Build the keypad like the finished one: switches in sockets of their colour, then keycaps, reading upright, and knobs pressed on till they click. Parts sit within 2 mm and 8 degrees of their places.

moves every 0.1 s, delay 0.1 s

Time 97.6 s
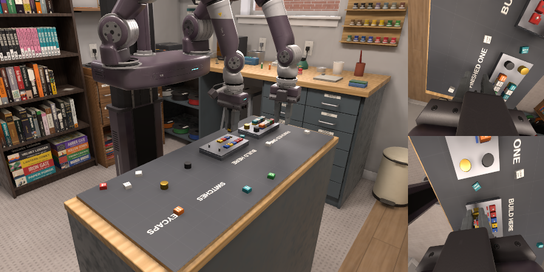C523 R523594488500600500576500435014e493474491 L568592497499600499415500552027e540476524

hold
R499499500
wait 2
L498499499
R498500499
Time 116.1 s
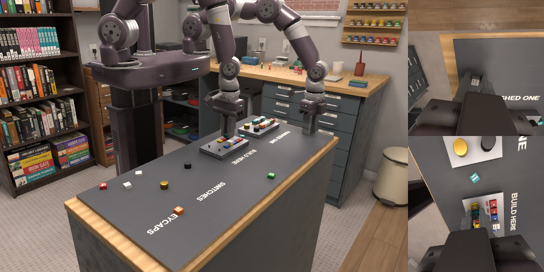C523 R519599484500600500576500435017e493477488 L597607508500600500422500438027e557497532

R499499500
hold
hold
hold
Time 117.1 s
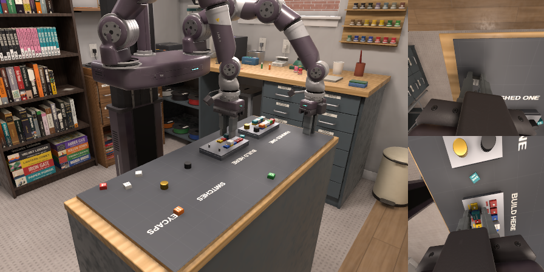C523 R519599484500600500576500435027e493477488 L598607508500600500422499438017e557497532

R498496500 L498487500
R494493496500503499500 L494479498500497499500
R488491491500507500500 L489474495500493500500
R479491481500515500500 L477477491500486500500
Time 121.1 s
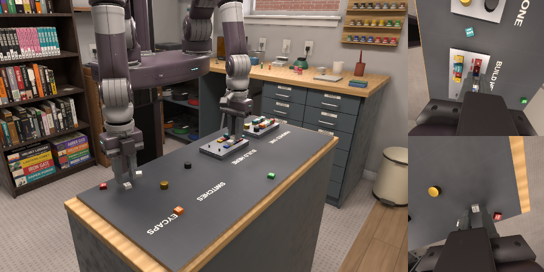C523 R449603415500600500421500439027e445479435 L525598474500600500577500436017e513479507

R500508502 L500507501
L500504501
R500500502
hold
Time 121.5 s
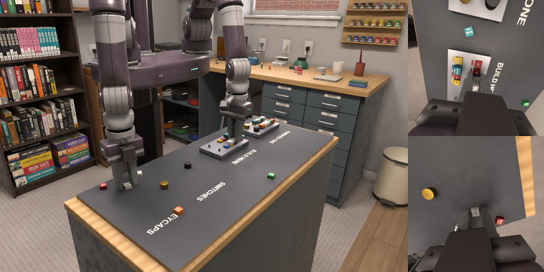C523 R449605415500600500421500439027e445481435 L525599474500600499577500436017e514480506

hold
L500504501
L500506502
L500508502
L500510502
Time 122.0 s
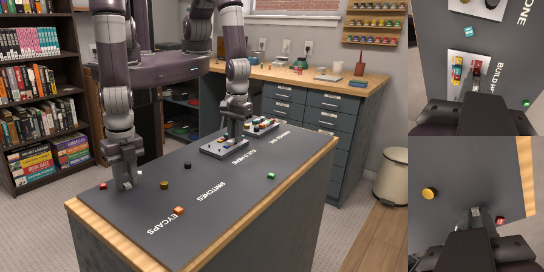C523 R449605415500600500421500439027e445481434 L525599474500600499577499436017e514480506

hold
hold
L500505502
L500501502
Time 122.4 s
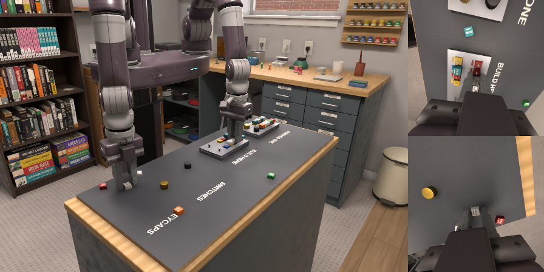C523 R449605415500600500421500439027e445481434 L525600474500600499577499436017e514481506

R501499500
L500501502
hold
hold
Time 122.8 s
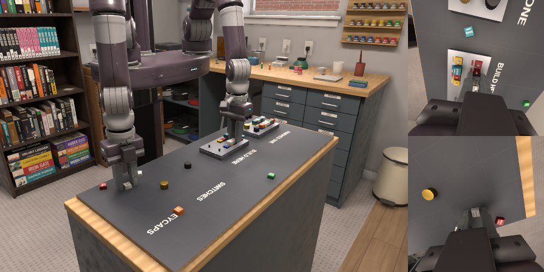C523 R449605415500600500421500439027e445481434 L525600474500600500577500436017e514480506

L500499501
hold
hold
hold
R499499501500500500473 L500500501499500500510
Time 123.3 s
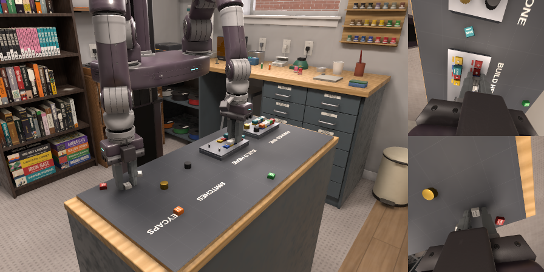C523 R449605415500600500421500439027e445481435 L525600474500600500577500436017e514480506

hold
R500499501 L500499502500500500500
hold
hold
R500494502 L500496501
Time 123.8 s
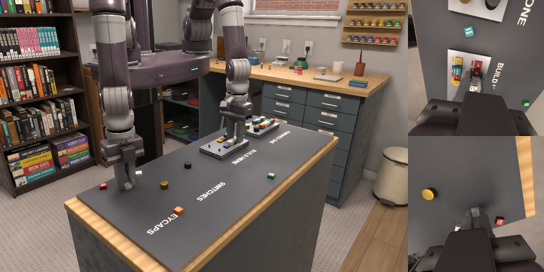C523 R449605415500600500421500439017e445481434 L525600474500600500577500436027e514480506

R500487502 L500492502
R504479505500497500500 L500487504500501500500
R509475510500493500500 L500483508500502500500
R519478520500486500500 L500484515500505500500
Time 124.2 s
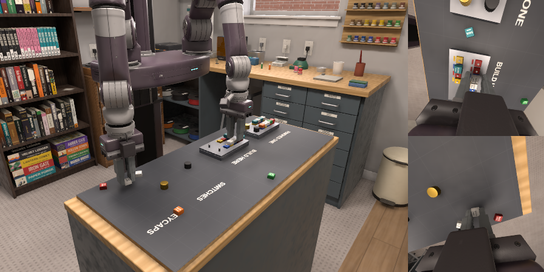C523 R450599416500600500423500437017e446474438 L525596475500600500576500435027e513476509

R529484529500478500500 L500488521500508500500
R539492537500471500500 L500494527501511500500
R545497543500466499500 L500498531501513500500
R548499546501463499500 L500500534500514500500
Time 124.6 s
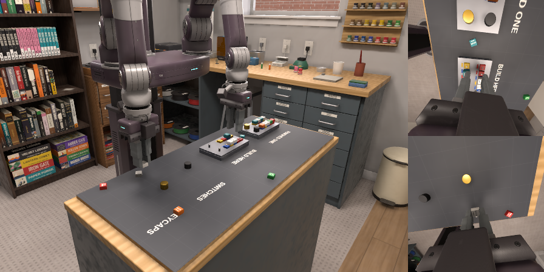C523 R463594428499600499448499415017e457469448 L525592484500600500568500426027e514471514

R549500548501462500500 L500499534500514500500
R549500549501462500500 L499499535500514500500
R549500549501463499500 L499500535501513500500
R549499548501463499500 L500500534501513500500
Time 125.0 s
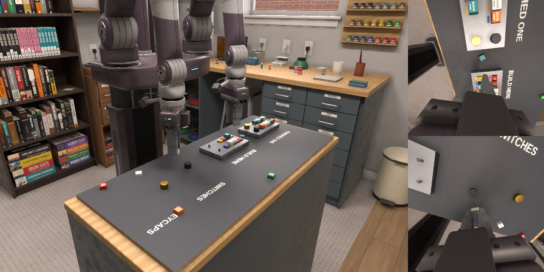C523 R483594447499600499499499400017e472469461 L525592498500600499551499414027e515467519

R549499548500462499500 L500500534500514500500
R548500547500463499500 L500499533500514500500
R546500546501465499500 L499499532501513500500
R540500540501470500500 L499500528501511500500
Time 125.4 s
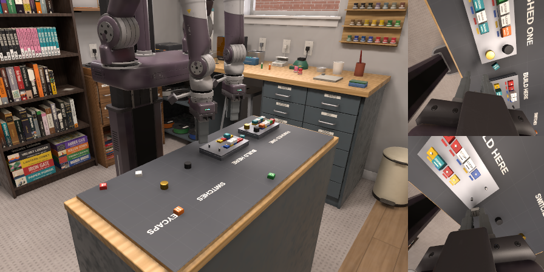C523 R502594466499600499550499413017e484470477 L525591511500600499533499406027e518465525

R532500532501475500500 L499500521500509500500
R522500522501482499500 L499500515500506500500
R514500514501489499500 L499499509500503500500
R507500507501495499500 L499499505501502500500
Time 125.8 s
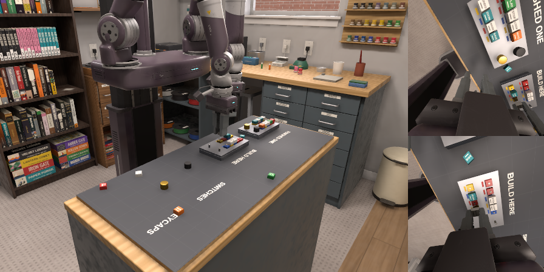C523 R514594478500600499575500433017e489472484 L525592520500600499522499403027e520464527

hold
hold
hold
hold
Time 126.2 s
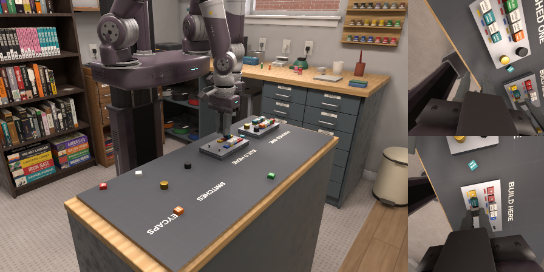C523 R515594479500600500576500435017e489472484 L525592520500600500521500402027e520464527

L499499500
R498499499 L498499499
hold
hold
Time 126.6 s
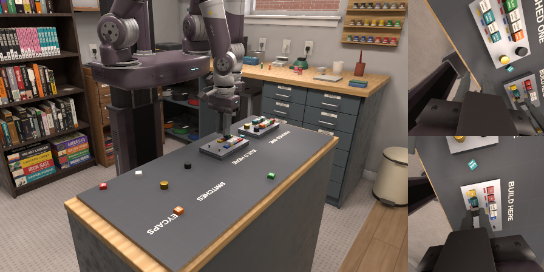C523 R515594478500600500576500435017e489472484 L524591520500600500521500402027e519464528

hold
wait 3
R499502501
R499504501
R499507500
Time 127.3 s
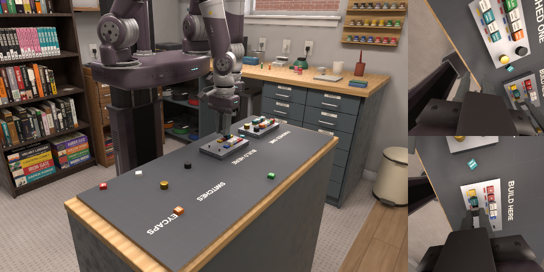C523 R515595479500600500576500435017e489473484 L524591520500600500521500402027e519464528

R499508500
R499508500
R499507501
R499504501
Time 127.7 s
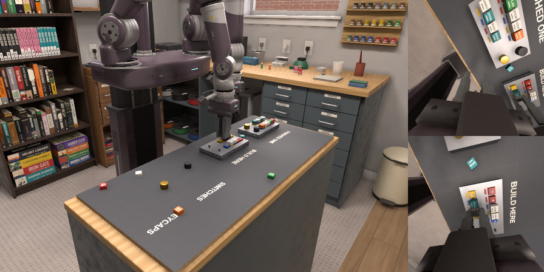C523 R515598478500600500576500435017e491475484 L524591520500600500521500402027e519465528

hold
hold
R499504500
R499507500
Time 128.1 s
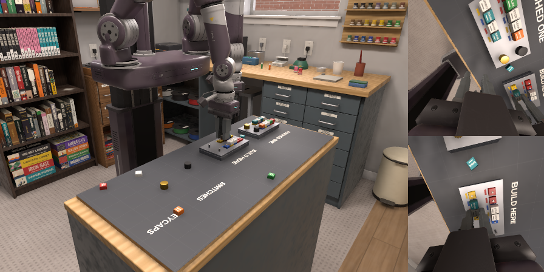C523 R515598478500600500576500435017e491476484 L524591520500600500521500402027e519465528

R499509501
R499511501e505507500 Le496501507
hold
R499509501
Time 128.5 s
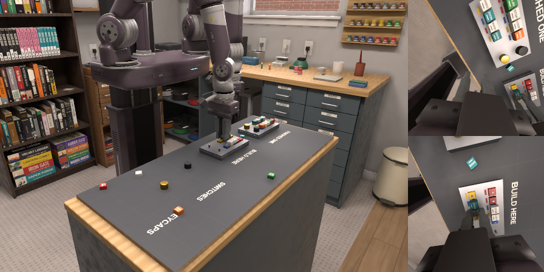C523 R515599478501600500576499435017e491476483 L524592520500600500521500402027e517465530

R499505501
R499501500 L501500500
R499500501
hold
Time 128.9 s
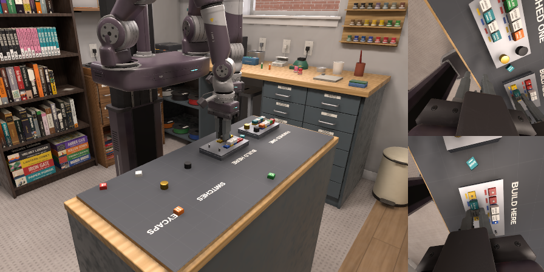C523 R515599478500600500576500435017e491476484 L524592520500600500521500402027e518465530

hold
R499499501
hold
hold
hold
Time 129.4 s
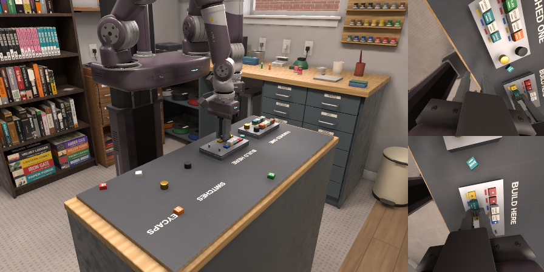C523 R515599478500600500576500435017e491476484 L525592520500600500521500402027e518465530

R499499501500500500510
hold
hold
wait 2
R499498500
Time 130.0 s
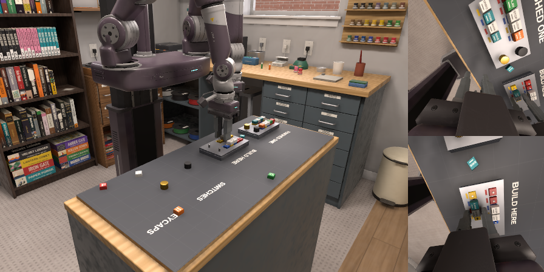C523 R515599479500600500576500435027e491476484 L524592520500600500521500402027e518465530

R499496500
R500493500
R500491500
R502491496500503500500
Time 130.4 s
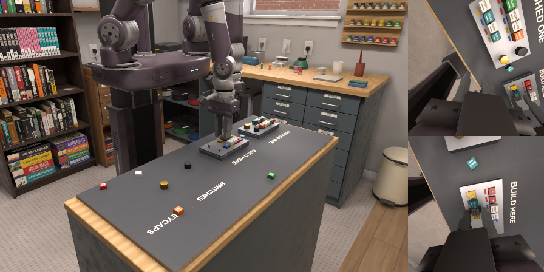C523 R515596478500600500576500435027e490474484 L524592520500600500521500402027e518465530

R505494490500507500500
R512497479500516500500
R519499468500524500500
R526499458500532500500
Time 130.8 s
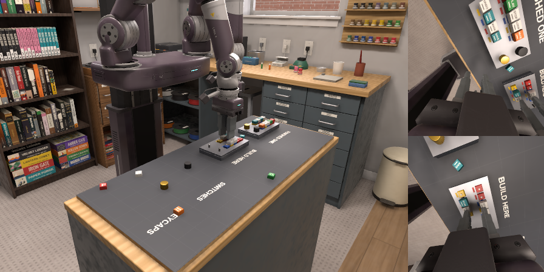C523 R520595470500600500561500421027e491475479 L524592520500600500521500402027e518465530

R530499451500537500500
R532499447500540500500
R533499447499541500500
R533500448499540499500
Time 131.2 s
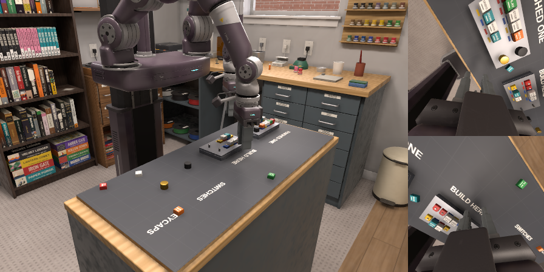C523 R534595449499600501510501400027e494484468 L524592520500600500521500402027e518465530

R531501450499538499500
R527502456499533499500
R522503464499528499500
R515504476499519499500
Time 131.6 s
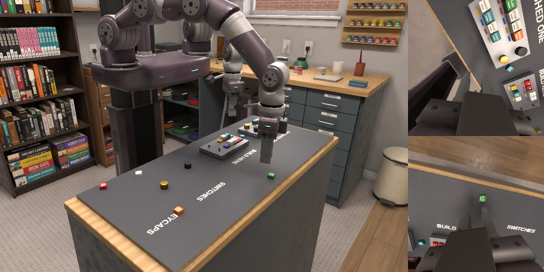C523 R546596431499600500462500407027e497498459 L525592520500600500521500402027e517465530

R509503486499512499500
R504502493
R501500498500502499500
hold
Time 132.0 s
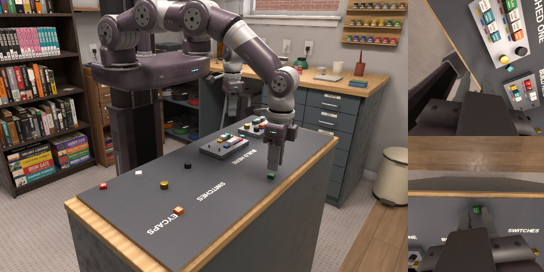C523 R548597427500600500452500412027e497503457 L524592520500600500521500402027e517465530

R500499501500500500500
hold
hold
R499499501
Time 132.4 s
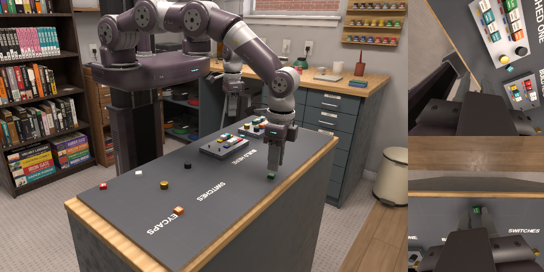C523 R548597427500600500452500412027e497504457 L524592520500600500521500402027e518465530

hold
hold
R499499502
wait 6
R499504500 Le505499493
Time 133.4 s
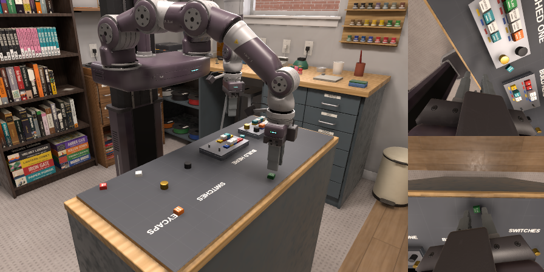C523 R548597427500600500452500412027e497503457 L524592520500600500521500402027e518465530

R499509500
R499516500
R499519500
R499514500
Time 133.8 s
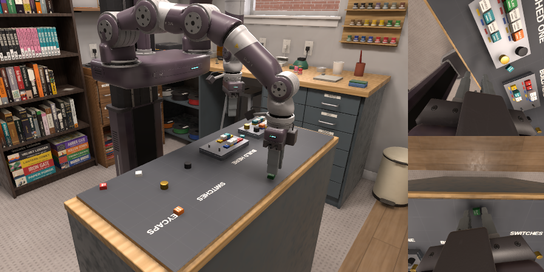C523 R548603427500600500452500412027e498508457 L524592520500600500521500402027e518465529

R499508501
hold
R499500501
hold
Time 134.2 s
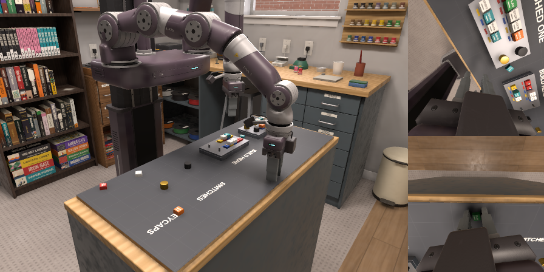C523 R548606427500600500452500412027e498510457 L524592520500600500521500402027e518465529

hold
hold
R499499501500500500473
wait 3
R499495500
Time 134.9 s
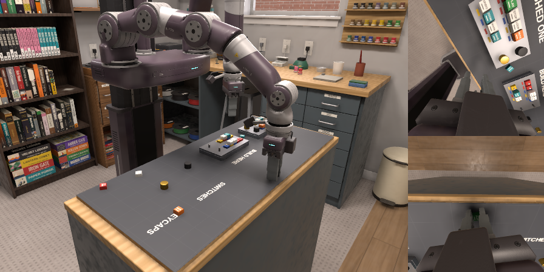C523 R548606427500600500452500412017e498510457 L524592520500600500521500402027e518465529

R499489500
R498482504500497500500
R495475511499492500500
R490476523500484500500
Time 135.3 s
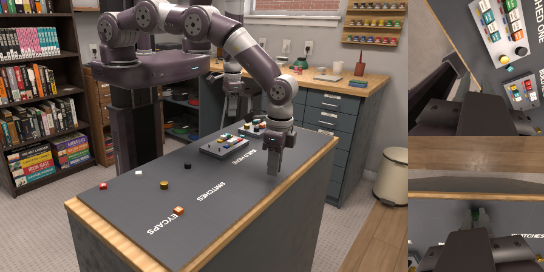C523 R548600429500600500457500410017e498503458 L524592520500600500521500402027e518465529

R485481537500473500500
R480489551500462501500
R476495561500454501500
R474498566500450501500
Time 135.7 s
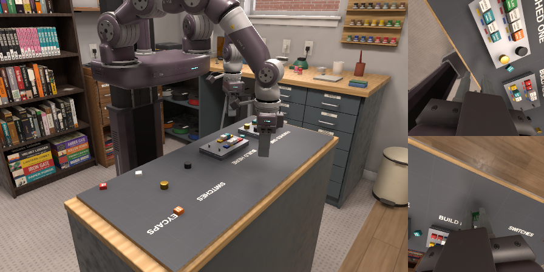C523 R540594448501600499505499400017e496486468 L524592520500600500521500402027e518465529

R474499565500450501500
R476499559500454501500
R480500549501462501500
R485500536501473501500
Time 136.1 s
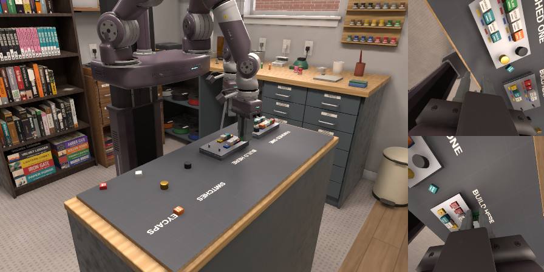C523 R530594471500600499563499423017e494477481 L524592520500600500521500402027e518465529

R490500524501482501500
R494500513500489500500
R497499505
hold
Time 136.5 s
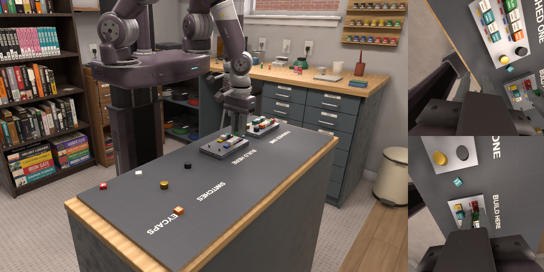C523 R528594478500600500576500435017e494476485 L524592520500600500521500402027e518465529

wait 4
R500500500
hold
hold
hold
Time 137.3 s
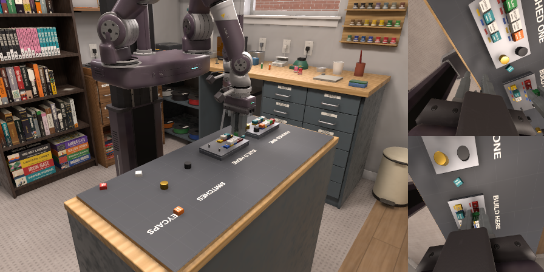C523 R528594477500600500576500435017e494476484 L524592520500600500521500402027e518465529

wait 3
R499501500
R499503500
R499506500
R499508501
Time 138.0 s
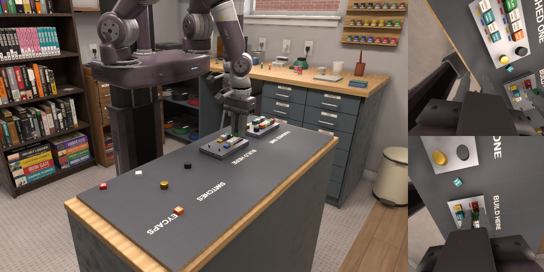C523 R528596477500600500576500435017e495477484 L524592520500600500521500402027e518465529

R499508501
R499507501
R499504500
hold
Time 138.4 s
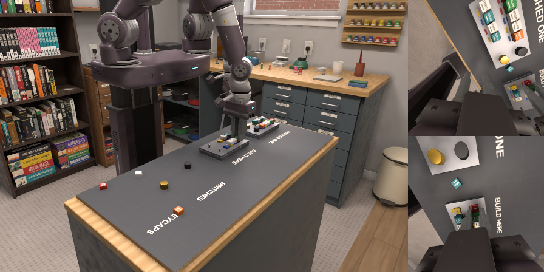C523 R528599478500600500576500435017e496479484 L524592520500600500521500402027e518465529

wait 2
R499503500
R499506500
R499508500
R499510500
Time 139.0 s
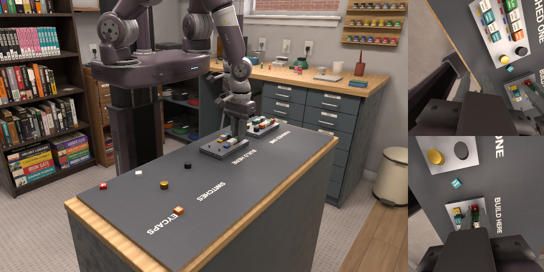C523 R528599477500600499576499435017e496480484 L524591520500600500521500402027e518465529

hold
R499508501
R499505501
R499501501
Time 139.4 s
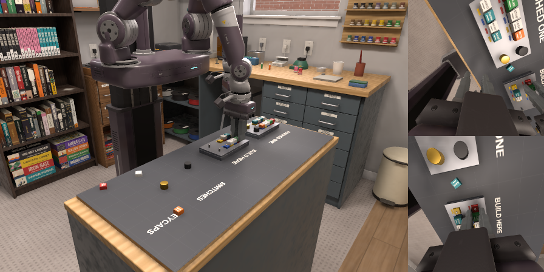C523 R528599477500600499576499435017e496480484 L524592520500600500521500402027e518465529

R499500500
hold
hold
hold
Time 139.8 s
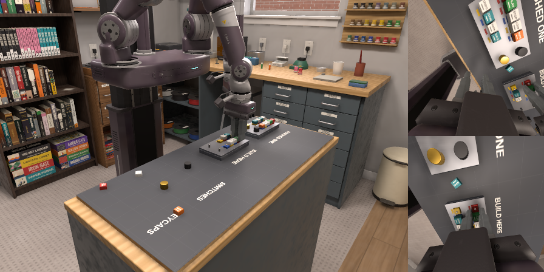C523 R528599477500600500576500435017e496480484 L525592520500600500521500402027e518465529

R499499500
hold
hold
hold
R499499500500500500510
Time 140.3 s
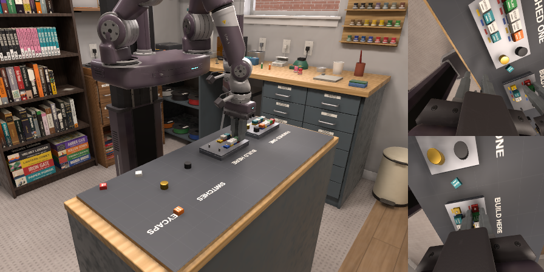C523 R528599477500600500576500435017e496480484 L525592520500600500521500402027e518465529

hold
hold
hold
R499498501
R499494501
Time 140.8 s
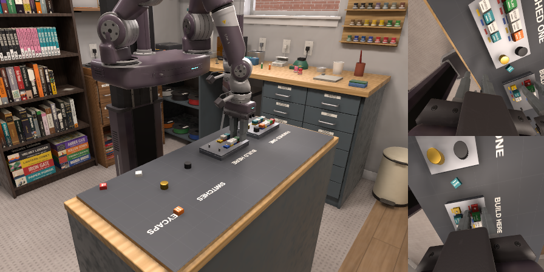C523 R528599477500600500576500435027e496479484 L524592520500600500521500402027e518465529

R497489499500501500500
R491484496500503500500
R481483490500506500500
R469486481500512500500
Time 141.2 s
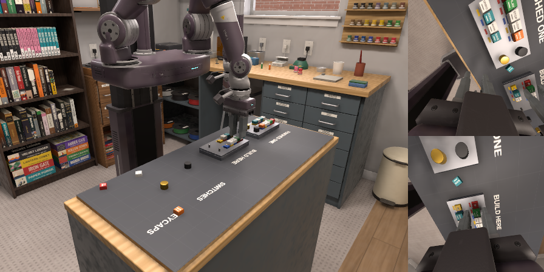C523 R527595477500600500575500434027e494476484 L525592520500600500521500402027e518465529

R457492473500517500500
R448496466500520500500
R441499463500522501500
R438500462500524501500
